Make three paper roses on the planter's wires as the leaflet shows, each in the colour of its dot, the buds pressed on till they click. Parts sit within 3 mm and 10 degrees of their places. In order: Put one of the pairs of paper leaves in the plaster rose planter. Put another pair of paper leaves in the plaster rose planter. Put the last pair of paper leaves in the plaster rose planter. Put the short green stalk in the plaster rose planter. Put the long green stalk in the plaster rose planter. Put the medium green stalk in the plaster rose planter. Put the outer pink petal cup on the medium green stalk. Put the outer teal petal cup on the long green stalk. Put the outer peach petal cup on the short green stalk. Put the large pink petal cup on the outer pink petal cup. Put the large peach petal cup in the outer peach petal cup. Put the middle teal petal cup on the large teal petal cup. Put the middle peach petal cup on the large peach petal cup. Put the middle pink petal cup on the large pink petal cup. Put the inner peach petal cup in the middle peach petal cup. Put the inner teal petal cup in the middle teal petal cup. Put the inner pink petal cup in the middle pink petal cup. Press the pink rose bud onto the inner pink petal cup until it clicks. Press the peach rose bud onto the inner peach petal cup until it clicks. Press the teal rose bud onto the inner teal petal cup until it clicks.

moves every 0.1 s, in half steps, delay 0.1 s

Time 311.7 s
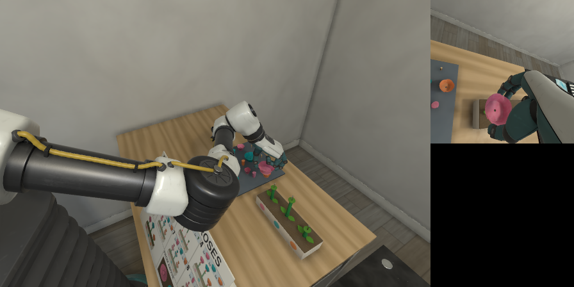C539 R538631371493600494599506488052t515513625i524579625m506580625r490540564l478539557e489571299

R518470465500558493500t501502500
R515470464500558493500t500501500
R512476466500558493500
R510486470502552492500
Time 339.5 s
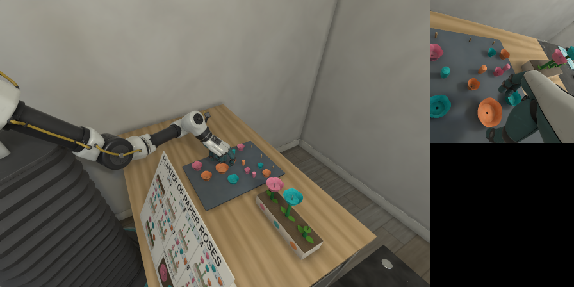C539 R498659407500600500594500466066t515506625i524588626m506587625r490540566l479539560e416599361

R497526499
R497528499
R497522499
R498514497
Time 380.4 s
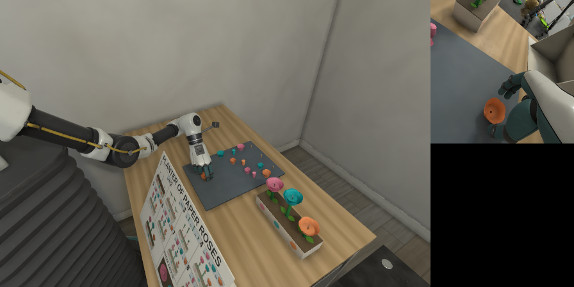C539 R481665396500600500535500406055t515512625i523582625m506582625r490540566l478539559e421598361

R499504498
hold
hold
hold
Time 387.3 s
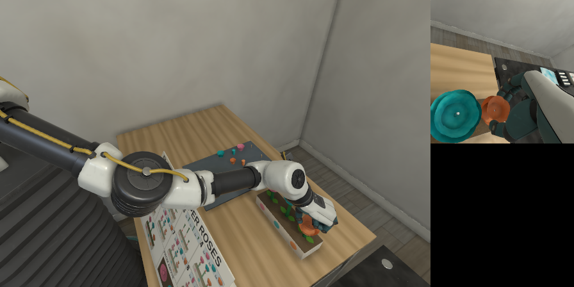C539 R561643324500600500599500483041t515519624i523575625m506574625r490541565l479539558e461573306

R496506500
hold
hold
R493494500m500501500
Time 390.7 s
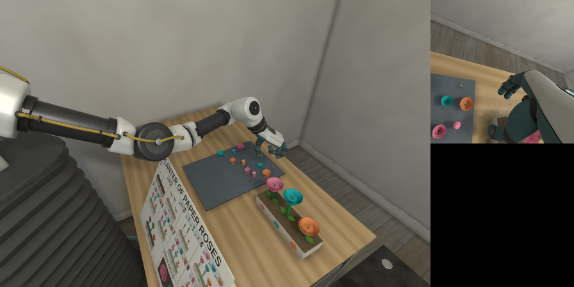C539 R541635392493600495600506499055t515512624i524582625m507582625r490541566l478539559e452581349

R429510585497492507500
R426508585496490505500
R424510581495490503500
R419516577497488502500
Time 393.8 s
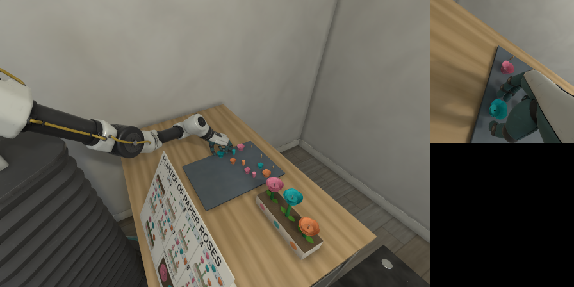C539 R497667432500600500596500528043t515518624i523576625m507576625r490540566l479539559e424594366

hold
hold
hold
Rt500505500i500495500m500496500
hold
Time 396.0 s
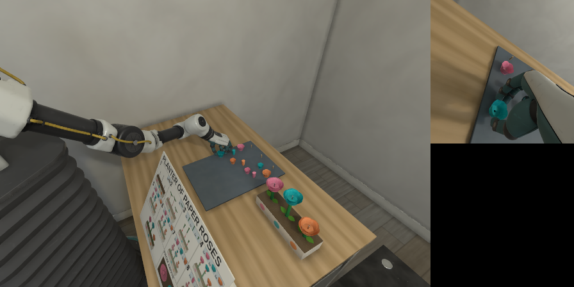C539 R498667432500600500596500528030t515524624i523567625m506569625r491540564l478540557e424593366

R525432510493508500500
R542416499493514500500
R555412479491518501500
R563422458492522503500
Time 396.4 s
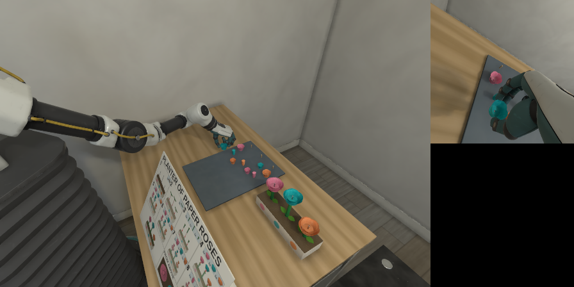C539 R503655433500600496597501522030t515524624i523567625m506569625r491540565l479539558e428590368

R567432441494526502500
R567444427496528500500
R563452420498526501500m500500499
R560460415500526500500
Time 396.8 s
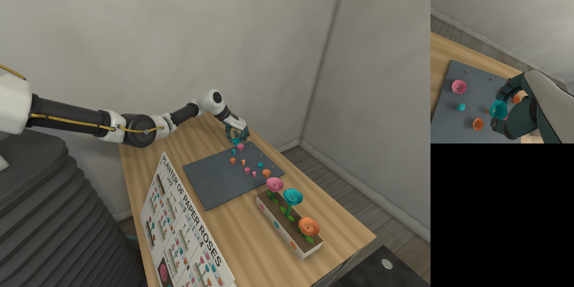C539 R517641421498600492600503505030t515524624i523567625m506569625r491540565l479539558e436585366

R558464412500526500500
R557466407500528500500m500500501
R554468406502526499500
R551468404501526497500
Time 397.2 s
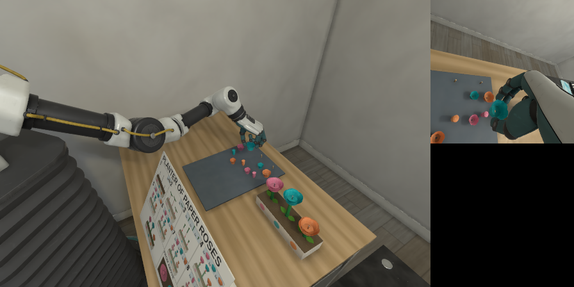C539 R530634403496600493599503485030t515524624i523567625m506570625r491540565l479539558e445583358

R546468405501526497500
R544466401502528496500
R540468399502528496500
R536466397502528496500
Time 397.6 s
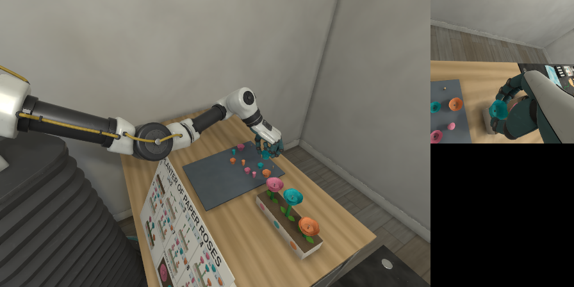C539 R541628383496600495594502467030t515524624i523568625m506570626r491540565l479539558e452581347

R534464396502528496500
R529462396502530496500
R526462399502530496500
R518464406502528496500
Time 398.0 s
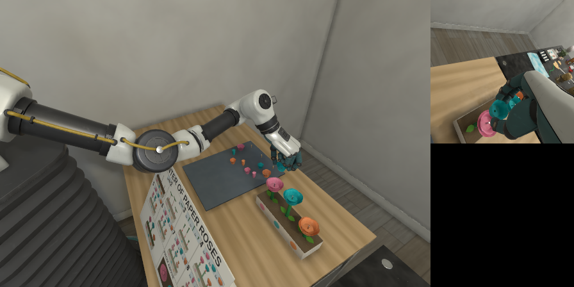C539 R549622362498600498585500448030t515524624i523568625m506570626r491540565l479539558e459578333

R511470417502526496500
R503482437502520499500
R498494459500512500500
R496502479500506500500
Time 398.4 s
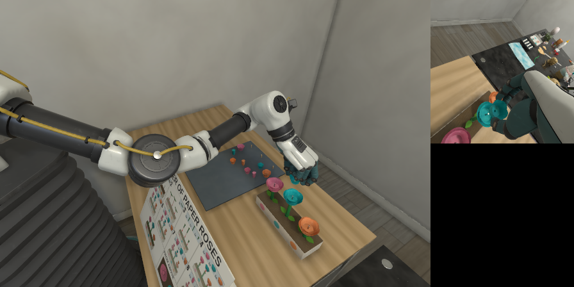C539 R553617345500600500574500433030t515524624i523568625m506570626r491540565l479539558e463572320

R496506493
hold
R496500500
hold
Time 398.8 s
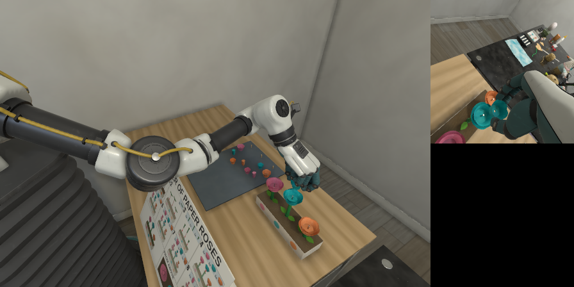C539 R553618342500600500572500431030t515524624i523568625m506570626r491540565l479539558e463572318

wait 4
R496496500
hold
hold
hold
R497504502498500501500
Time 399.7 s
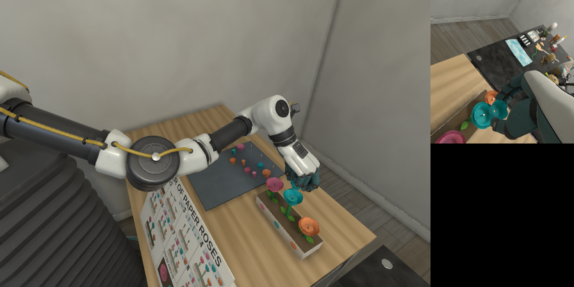C539 R553618342500600500572500431030t515524624i523568625m506570626r491540565l479539558e463572318

R498518504496500500500
R496536505494500502500
R498544504494500502500
R497538502
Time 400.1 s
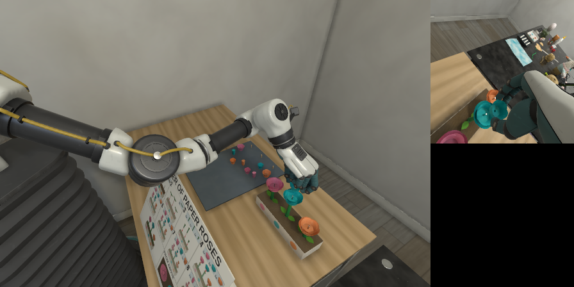C539 R553622343499600497572499431030t515524624i523568625m506570626r491540565l479539558e461574323

R496524500
R495510496
R497504495
R497502495
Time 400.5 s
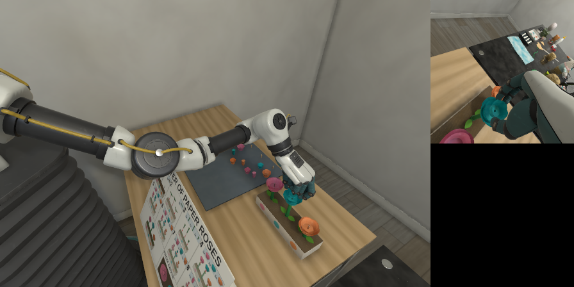C539 R553629343499600496572498431030t515524624i523568625m506570626r491540565l479539558e460576328

R495502496
R494502499
R496502500t500501500i500502501
R496500500
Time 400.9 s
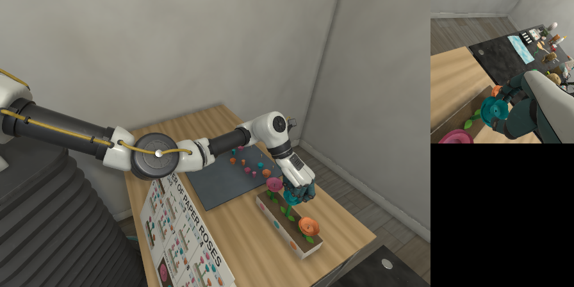C539 R553631342499600496572498431029t515525624i523567625m506570626r491540565l479539558e460577328

Ri500501500
hold
hold
Rt500499500i500501500
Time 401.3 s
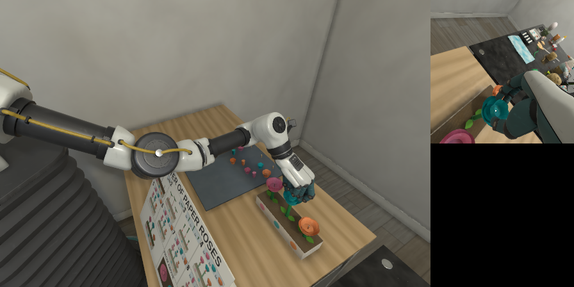C539 R553631343499600496572498431030t515525624i523569626m506570626r491540565l479539558e460577329

Rt500497500i500503500m500502500r499500501l500500501
Rt500494500i500506500m500505500
Rt500494500i500506500m500505500r500500501
hold
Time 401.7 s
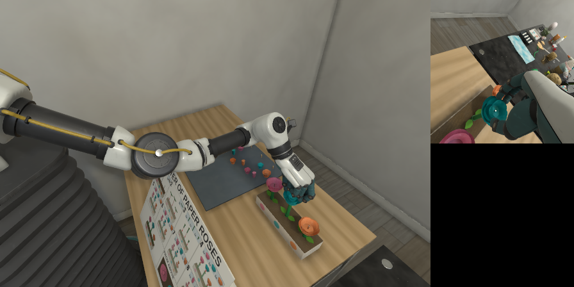C539 R553631342499600496572498431035t515522625i523572625m506572626r490540565l479539559e460577329

hold
hold
hold
R496490498
R496478498
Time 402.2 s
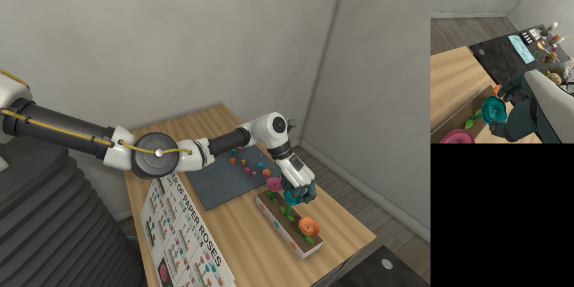C539 R553631342499600496572498431043t515518624i523576625m506575626r490540566l479539559e460577329

R496456500
R496430500
R494412499
R496406498
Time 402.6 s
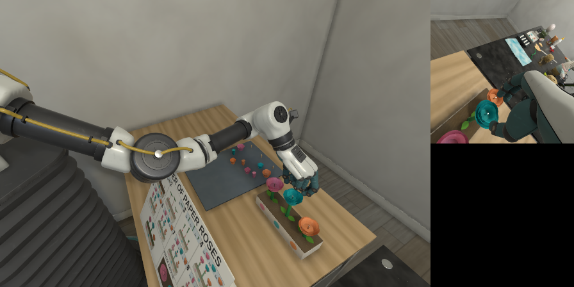C539 R553623343499600496572498431043t515518624i523576625m506575626r490540566l479539559e461575325

R496416498
R497438499
R496460500
R496474500
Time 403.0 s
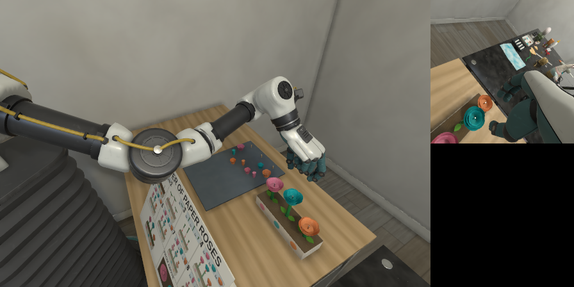C539 R553607342499600496572498431043t515518624i523576625m506575626r490540566l479539559e464569320

R496484498
hold
hold
hold
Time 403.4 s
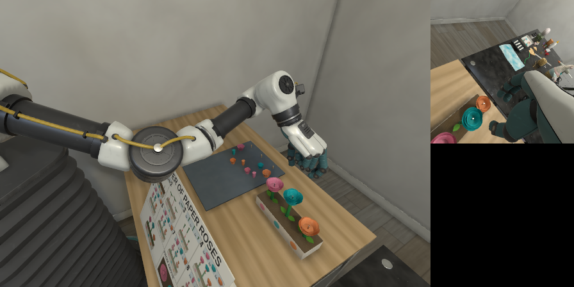C539 R553604342499600496572498431043t515518624i523576625m506575626r490540566l479539559e465568320

B499499504
B497497517
B493494535
B490491551
B488488561
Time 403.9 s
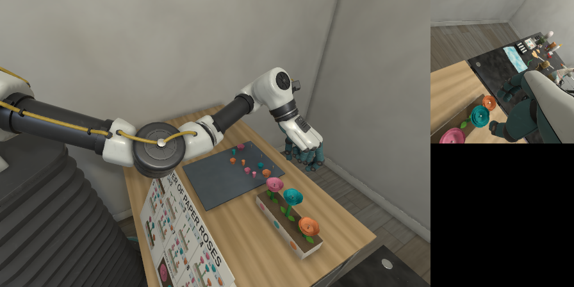C539 R553604351499600496576498435043t515518624i523576625m506575626r490540566l479539559e467568324

B488487565
B489488561
R496496500 B491491552
B493494537
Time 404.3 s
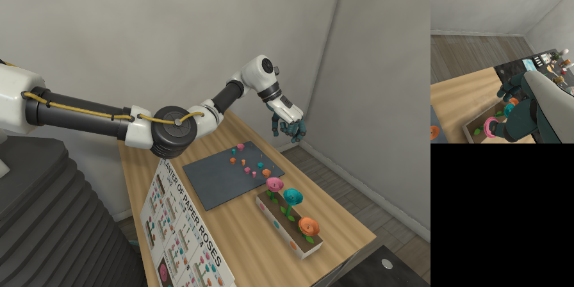C539 R550604382500600496586498450043t515518624i523576625m506575626r490540566l479539559e470568340

B496497519
B498497511
B497494520
B493489538
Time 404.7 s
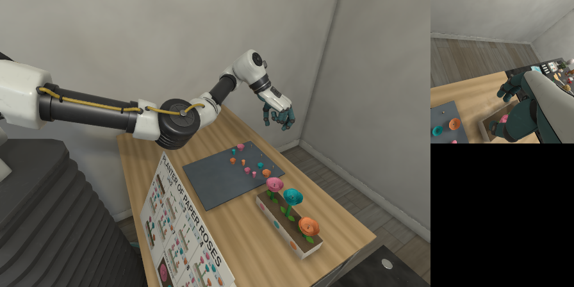C539 R547604395500600496590498456043t515518624i523576625m506575626r490540566l479539559e471568346

B490484552
B489481560
B489481563
B490483558
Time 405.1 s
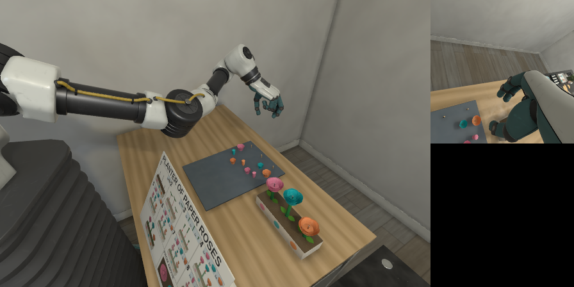C539 R542604418501600496595498470043t515518624i523576625m506575626r490540566l479539559e473568359

B492486546
B495491529
hold
hold
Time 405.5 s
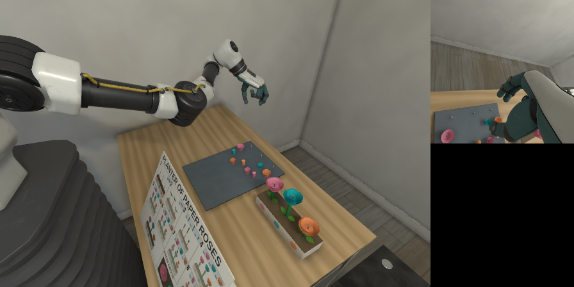C539 R534604439501600496599498483043t515518624i523576625m506575626r490540566l479539559e473568371

hold
hold
hold
hold
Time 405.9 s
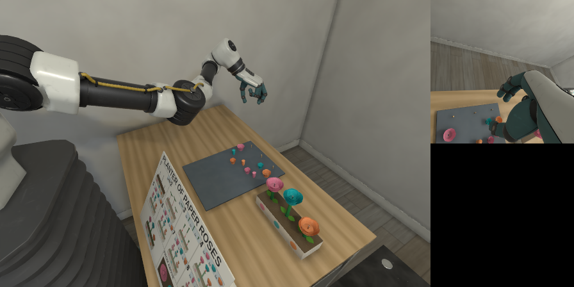C539 R533604439501600496599498483043t515518624i523576625m506575626r490540566l479539559e473568372

hold
hold
hold
R501504494
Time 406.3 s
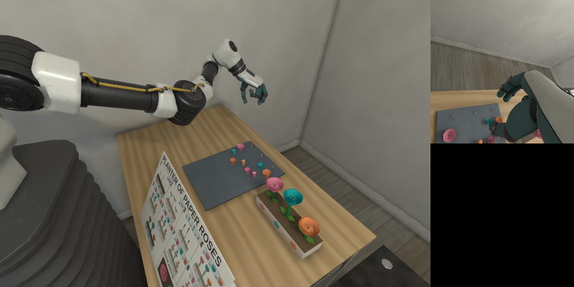C539 R533604439501600496599498483043t515518624i523576625m506575626r490540566l479539559e473568372

R509518487501498497500
R518538477500498493500
R527554464499498491500
R532568449497500492500
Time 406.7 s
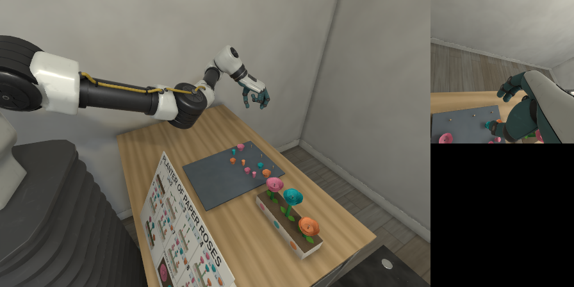C539 R536610437504600496599495484043t515518624i523576625m506575626r490540566l479539559e474569369

R531572438496502493500
R530574427497504495500
R526572422497506495500
R524568421
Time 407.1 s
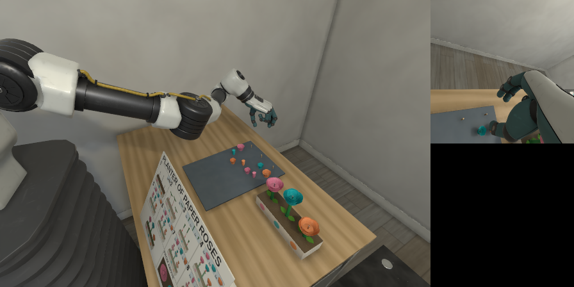C539 R544627423509599493598490483043t515518624i523576625m506575626r490540566l479539559e478570359

R519570422499504498500
R513572423501502502500
R507576425503500505500
R501572433508498509500
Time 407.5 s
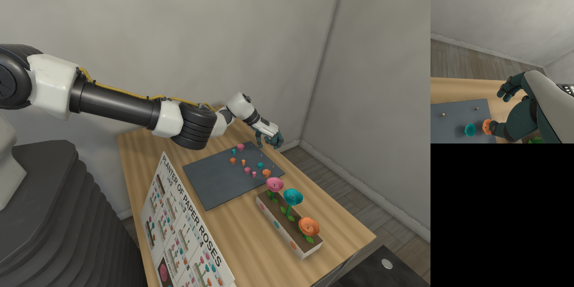C539 R548643407508599493598490480043t515518624i523576625m506575626r490540566l479539559e481570348

R494566445512496511500
R490550461509496511500
R491532478505496508500
R493518493
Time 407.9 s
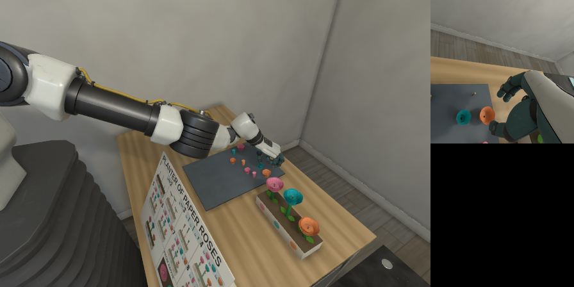C539 R547656397501600499598499482043t515518624i523576625m506575626r490540566l479539559e482570340

R493510497
R496502500
R497498499
hold
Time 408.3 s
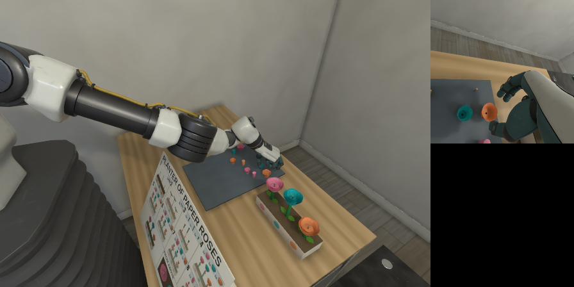C539 R547659397500600500599500483043t515518624i523576625m506575626r490540566l479539559e481573340

hold
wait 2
R497494502
R495492503
hold
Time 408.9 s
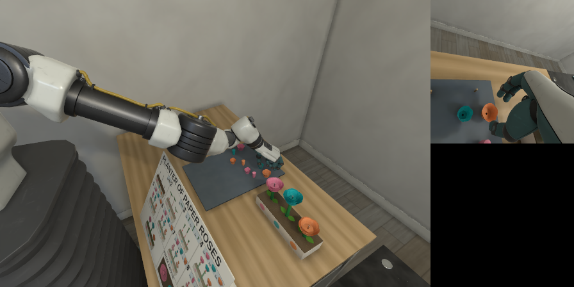C539 R547659397500600500599500483043t515518624i523576625m506575626r490540566l479539559e480573340

hold
hold
R499502498
R499510498
R496522498
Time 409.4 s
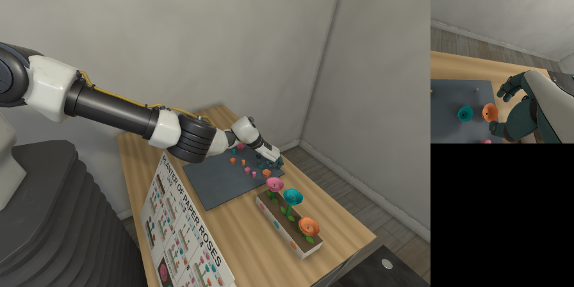C539 R547660397500600500599500483043t515518624i523576625m506575626r490540566l479539559e480574340

R496528498
R496526498
R496520500
R496512500
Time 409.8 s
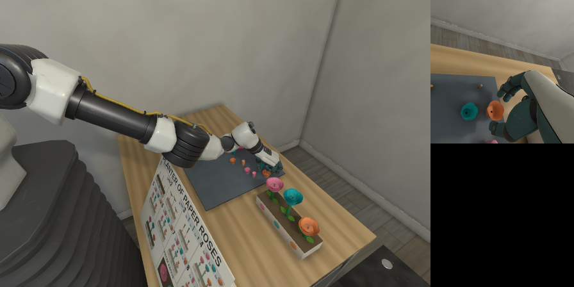C539 R547666397500600500599500483043t515518624i523576625m506575626r490540566l479539559e475580343

R496504500
R496498498
hold
hold
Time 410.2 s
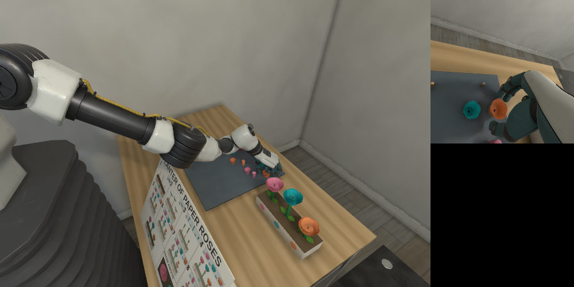C539 R547668397500600500599500483043t515518624i523576625m506575626r490540566l479539559e473583345

hold
Rt500506500i500495500m500494500
hold
Ri500495500
Rt501504499i500498500m500498499
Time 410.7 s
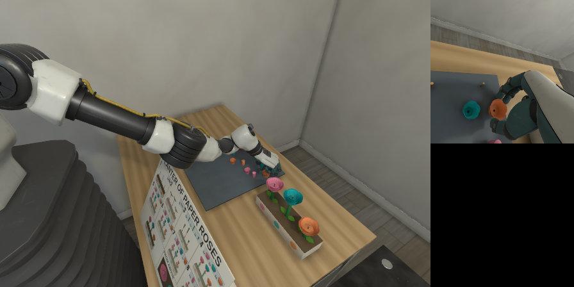C539 R547667397500600500599500483033t515523625i523571625m506570626r490540566l479539559e473583345

Rt501504499m500498499r500500498l500500498
Rr500500497
Ri500498500l500500498
Rt500502500r500501498l500501498
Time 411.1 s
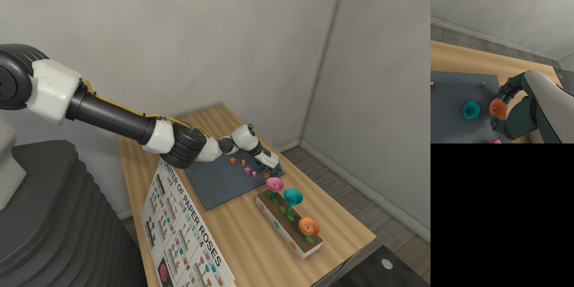C539 R547667397500600500599500483030t515525624i524571626m506569625r490540564l479539558e473582345

Rm500498500
R498488501
R498478501
R502460511498502497500
